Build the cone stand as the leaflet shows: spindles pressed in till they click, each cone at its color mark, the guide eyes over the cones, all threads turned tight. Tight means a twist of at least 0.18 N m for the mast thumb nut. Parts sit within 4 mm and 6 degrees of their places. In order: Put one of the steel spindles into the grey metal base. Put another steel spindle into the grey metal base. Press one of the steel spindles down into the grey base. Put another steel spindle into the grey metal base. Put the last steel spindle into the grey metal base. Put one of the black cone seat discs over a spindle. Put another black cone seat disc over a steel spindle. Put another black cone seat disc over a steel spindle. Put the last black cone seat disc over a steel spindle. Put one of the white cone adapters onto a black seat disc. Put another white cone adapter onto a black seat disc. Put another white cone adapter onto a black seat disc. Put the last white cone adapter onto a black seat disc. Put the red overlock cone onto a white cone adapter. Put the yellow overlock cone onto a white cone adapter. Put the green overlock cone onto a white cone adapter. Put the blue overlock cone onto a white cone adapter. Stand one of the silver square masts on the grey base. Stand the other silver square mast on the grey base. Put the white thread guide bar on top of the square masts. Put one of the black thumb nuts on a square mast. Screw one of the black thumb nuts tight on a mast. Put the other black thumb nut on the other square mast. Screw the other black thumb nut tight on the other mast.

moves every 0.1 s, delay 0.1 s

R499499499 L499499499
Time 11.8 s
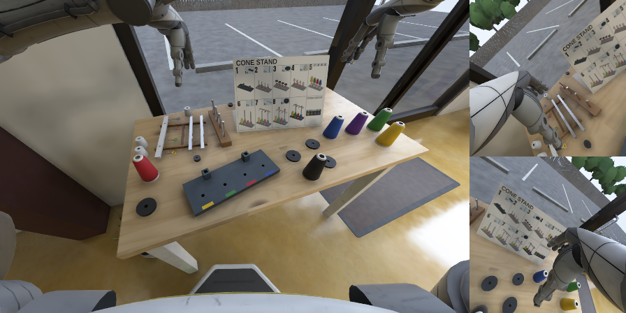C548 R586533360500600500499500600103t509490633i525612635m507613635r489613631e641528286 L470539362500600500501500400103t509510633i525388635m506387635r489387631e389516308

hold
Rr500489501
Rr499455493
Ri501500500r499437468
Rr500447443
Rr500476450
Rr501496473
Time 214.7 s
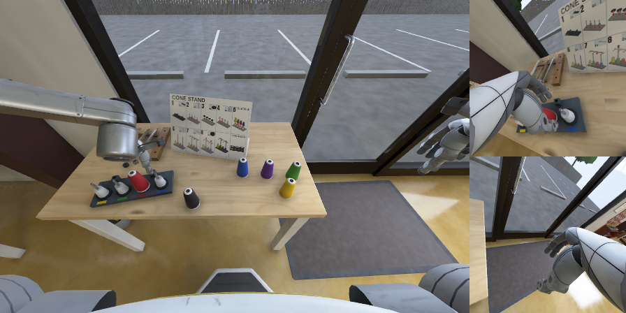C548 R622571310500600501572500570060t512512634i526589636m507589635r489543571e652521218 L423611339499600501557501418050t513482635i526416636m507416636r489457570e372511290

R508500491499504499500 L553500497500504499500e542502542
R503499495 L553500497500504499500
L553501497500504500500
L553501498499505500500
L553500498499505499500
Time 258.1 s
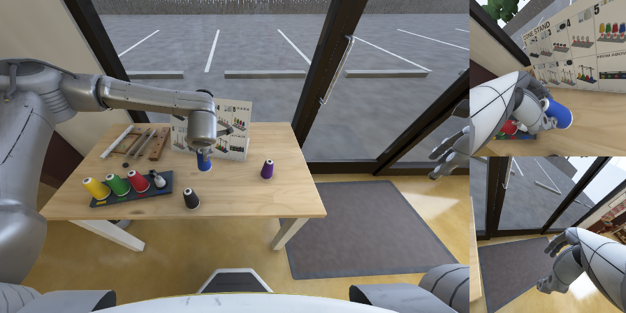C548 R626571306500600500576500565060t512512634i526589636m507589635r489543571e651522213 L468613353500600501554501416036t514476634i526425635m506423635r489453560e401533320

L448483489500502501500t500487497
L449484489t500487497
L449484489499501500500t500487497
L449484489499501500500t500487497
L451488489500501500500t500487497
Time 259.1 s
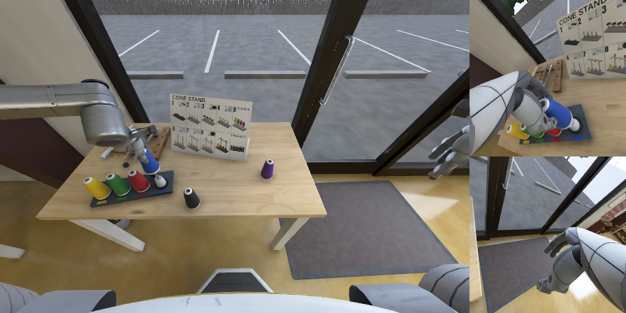C548 R627571306500600500576500565060t512512634i526589636m507589635r489543571e652522214 L421604344500600500550500413036t514476634i526425635m507423635r489453560e362523281

L500507499t499487497
Lt499487497
Lt499487497
Lt499487497
Lt499487497
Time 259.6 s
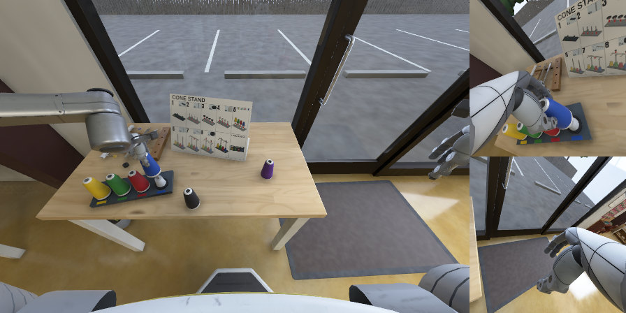C548 R627571306500600500576500565060t512512634i526589636m507589635r489543571e651522214 L420608344500600500550500413036t514476634i526425635m507423635r489453560e362525281

Lt499487497
Lt499487497
L501499499t499487497
Lt499487497
Lt499487497
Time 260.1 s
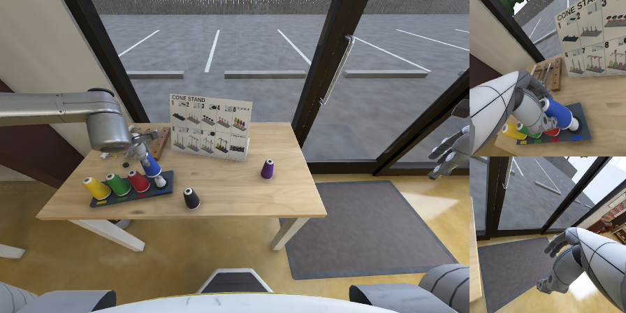C548 R627571306500600500576500565060t512512634i526589636m507589635r489543571e651522214 L420608344500600500550500413036t514476634i526425635m507423635r489453560e362525281

Lt499487497
Lt499487497
Lt499487497
L500500498t499487497
L500502498t499487497
L500502498t499487497
L500502498t499487497
L499504498t499487497
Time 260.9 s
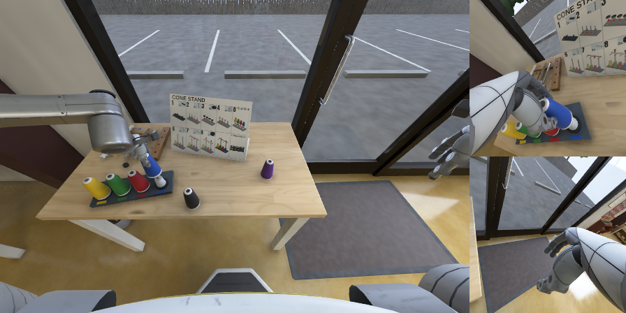C548 R627571306500600500576500565060t512512634i526589636m507589635r489543571e651522214 L421609344500600500550500413036t514476634i526425635m507423635r489453560e362525282

L499506499t499487498
L499507499t499487498e502501504
L500508499t498487497
L500511499t498487497
L500515499t498487497
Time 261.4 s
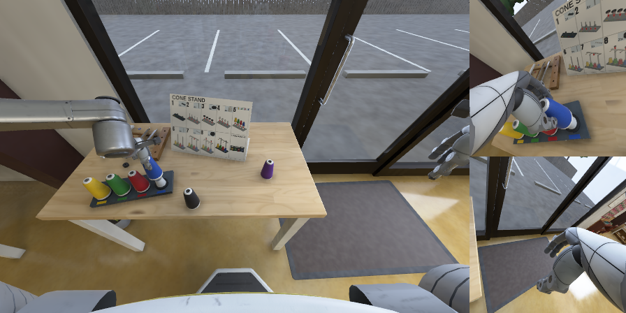C548 R627571306500600500576500565060t512512634i526589636m507589635r489543571e651522214 L421613343500600500550500413036t514476634i526425635m507424635r489453560e363526283

L500518499t498487497
L499521499t498487497
L499520499t498487497
L500518498t498487497
L500515499t498487497
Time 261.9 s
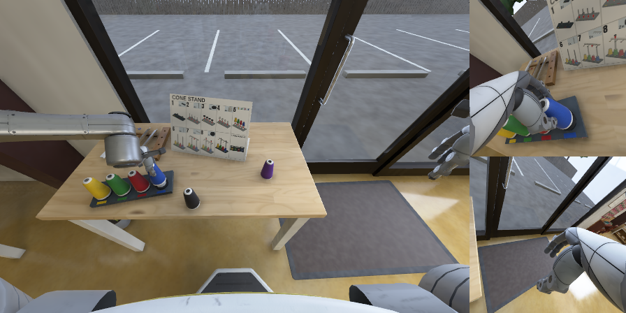C548 R627571306500600500576500565060t512512634i526589636m507589635r489543571e651522214 L420623343500600500550500413036t514476634i526425635m507424635r489453560e364532287

L500513499t498487497
L500508499t498487497
L499504499t498487497
L499502499t498487497
Lt498487497
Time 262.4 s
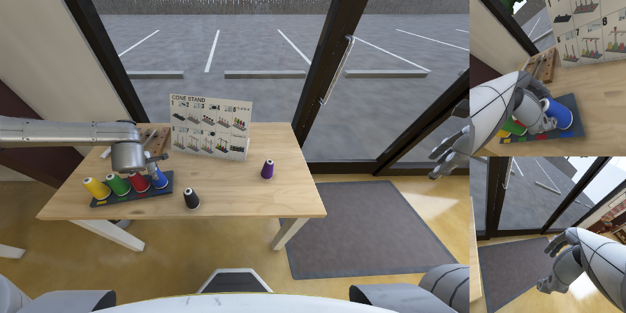C548 R627571306500600500576500565060t512512634i526589636m507589635r489543571e651522214 L420630343500600500550500413036t514476634i526425635m507424635r489453560e364536288

Lt498487497
L500499499t498487497
Lt498487497
Lt498487497
Lt498490498i499505499m500505499
Lt499497500i500502500m500502500
Lt500501500i500499500m500499500
hold
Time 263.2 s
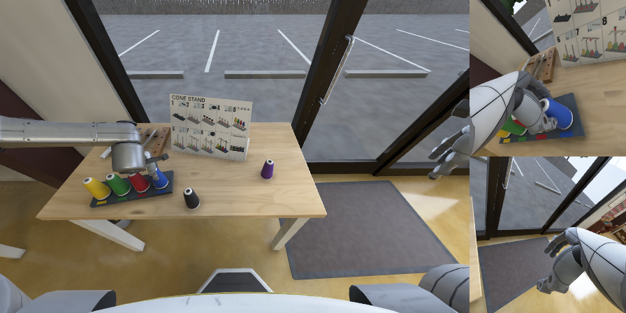C548 R627571306500600500576500565060t512512634i526589636m507589635r489543571e651522214 L421630343500600500550500413037t514477634i526424635m507423636r489453560e365536289

Li500499500m500499500
Lt500501500i500499500m500499500
Lt500503500i500497500m500497500
hold
Lt500501500i500497500r500501502
Li500498500m500499500r500503506
Li500498500r500503507
Lr500502507
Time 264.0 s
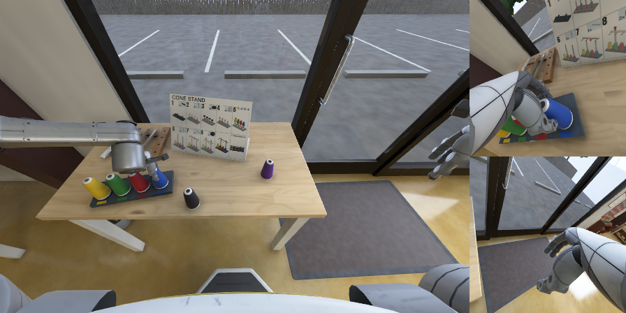C548 R627571306500600500576500565060t512512634i526589636m507589635r489543571e651522214 L421630343500600500550500413045t513481634i526420635m507419635r489454561e365536289

L499498499r500501505
L499487499
L500472499r500500502
L500459498e496476488
L500451498e497472486
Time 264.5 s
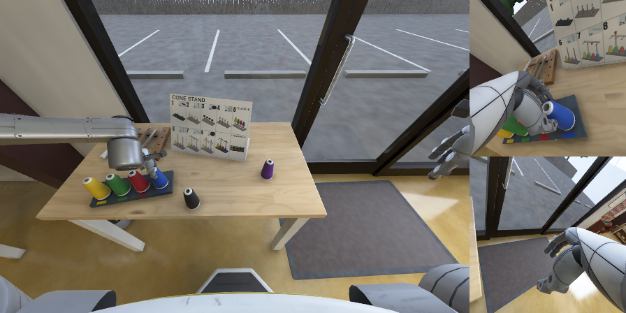C548 R627571306500600499576500565060t512512634i526589636m507589635r489543571e651522213 L420624343500600501550500413045t514480634i526418635m507419635r489457571e364533286

L500448499
R500499499 L500447500
L500447500
L500447499
L499447499
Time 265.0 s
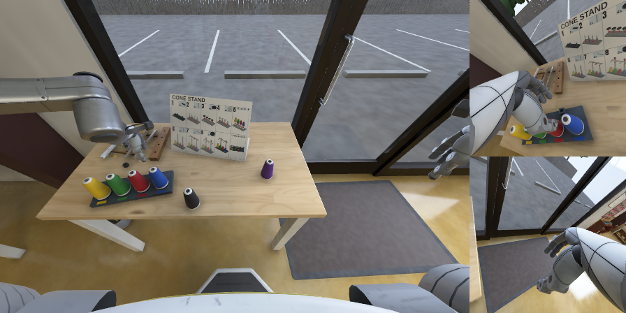C548 R627571306500600500576500565060t512512634i526589636m507589635r489543571e651522214 L421596344500600501550501413045t514480634i526418635m507419635r489457571e362519278

L499447499
L500447499e501482489
L500449499e503483492
L500456499
L500465499
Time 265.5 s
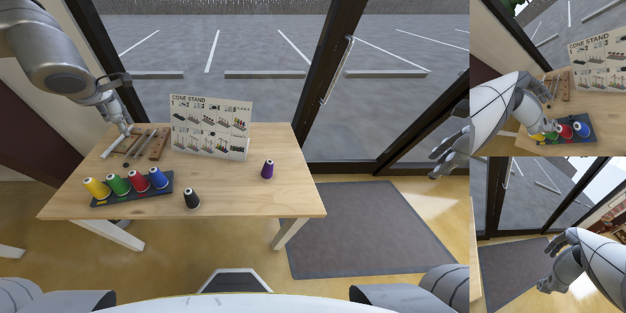C548 R627571306500600500576500565060t512512634i526589636m507589635r489543571e651522214 L421568344500600501550501413045t514480634i526418635m507419635r489457571e362510271

L499476499
L499484499
L499492499
hold
hold
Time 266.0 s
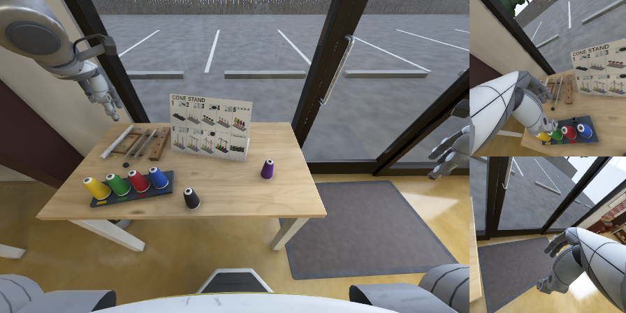C548 R627571306500600500576500565060t512512634i526589636m507589635r489543571e651522214 L421556343500600500550500413045t514480634i526418635m507419635r489457571e362507269

hold
B502502497
B508509488
B517519476
B526528465
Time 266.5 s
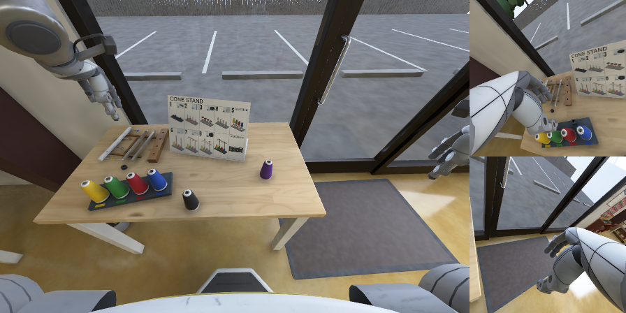C548 R626572306500600500576500565060t512512634i526589636m507589635r489543571e650522215 L420556344500600501550501413045t514480634i526418635m507419635r489457571e361507270

B533536455
B538541448
B542544443
B543545441
B542543443
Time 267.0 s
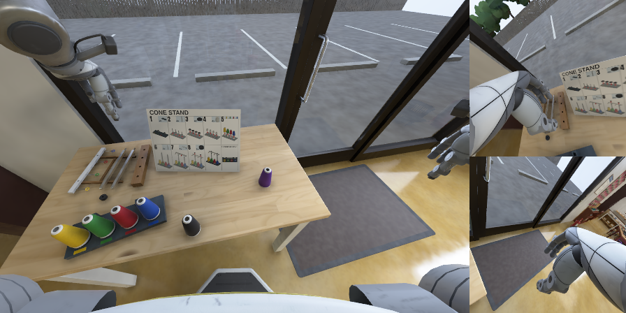C548 R627571306500600500576500565060t512512634i526589636m507589635r489543571e655522216 L421556344500600500550500413045t514480634i526418635m507419635r489457571e364507265

B538539448
B532534456
B524527466
B516518477
L503497496 B507508490
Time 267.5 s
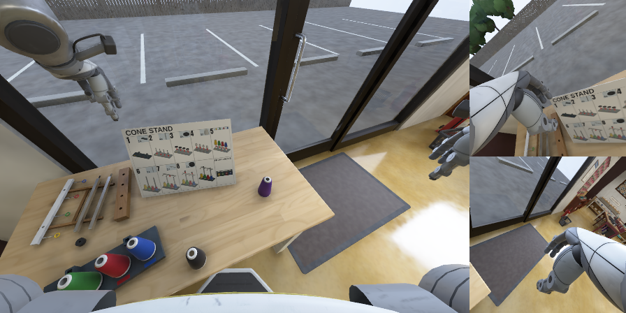C548 R627571305500600499576500565060t512512634i526589636m507589635r489543571e653522213 L421556343500600500550500413045t514480634i526418635m507419635r489457571e364507266

hold
hold
hold
hold
hold
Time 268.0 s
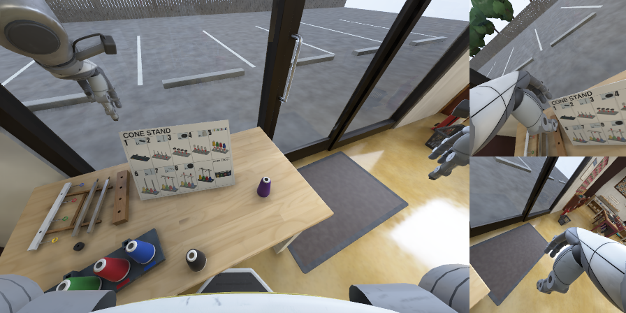C548 R627571306500600500576500565060t512512634i526589636m507589635r489543571e651522214 L420556343500600501550500413045t514480634i526418635m507419635r489457571e362507270

hold
hold
hold
hold
hold
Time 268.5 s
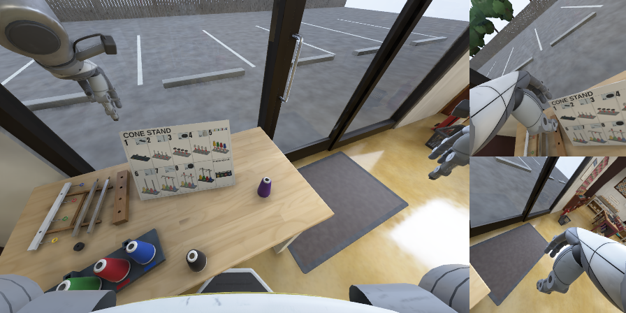C548 R627571306500600500576500565060t512512634i526589636m507589635r489543571e651522214 L421556343500600500550500413045t514480634i526418635m507419635r489457571e362507270

R499502500 L499503500
R499507499e500508502 L499508499e500508501
R500514498e500516501 L500514498e500516501
R500519498e500519501 L500519498e500520501
R500523499e500518502 L500523499e500521501
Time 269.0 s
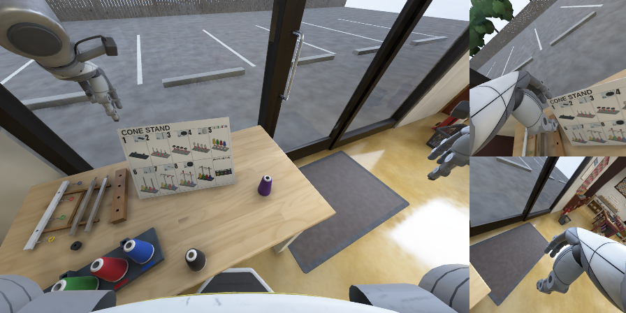C548 R627572306500600500576500565060t512512634i526589636m507589635r489543571e651521214 L421557343500600500550500413045t514480634i526418635m507419635r489457571e362506270

R499523499e500519502 L499523499e500522501
R499522499e500520502 L499522499e500522501
R500520499e500521502 L499521499e500521501
R500520499e500521502 L500520498e500521501
R500520498e500520501 L500519498e500521501
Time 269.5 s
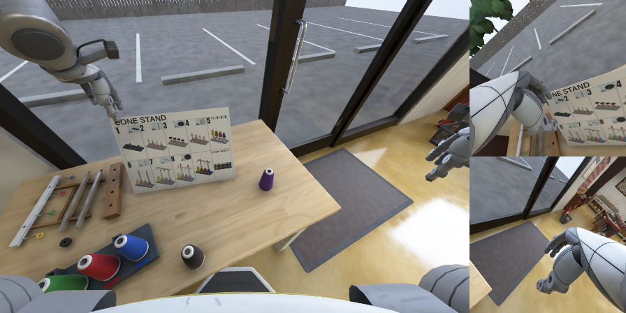C548 R627573306500600500576500565060t512512634i526589636m507589635r489543571e651522214 L421558344500600500550500413045t514480634i526418635m507419635r489457571e362508270

R499518498e500520501 L500518499e500520501
R499519499e500520502 L499520499e501520501
R500520499e500521502 L499521499e500521501
R500519499e500520502 L499519499e500520501
R500517499e500518502 L500518499e501519501
